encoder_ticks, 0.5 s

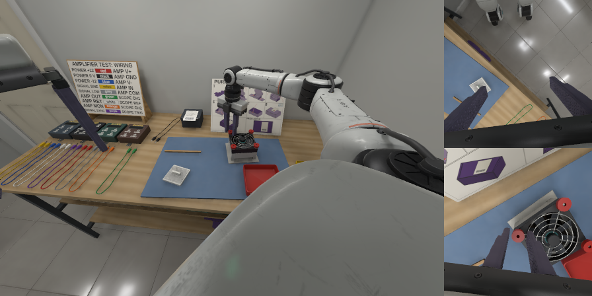R joints 87 63 -91 65 91 -86 -93, 507 -523 109, 0 0 -100, -100 -7 0, 35. L joints 126 11 -99 77 125 -96 65, 441 15 363, 0 0 -100, 0 100 0, 128. Torso joints 394. Base. Head -47 43. Camera 127 -60 549, 50 -53 -68, -73 -69 0
3037,2770,1009,2784,3078,1074,992,35,3482,2168,919,2921,3468,953,2792,128,394,0,0,2048,1519,2536

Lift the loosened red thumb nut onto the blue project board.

3033,2769,1015,2785,3073,1072,1711,35,3482,2168,919,2922,3468,953,2792,128,395,0,0,2048,1519,2536
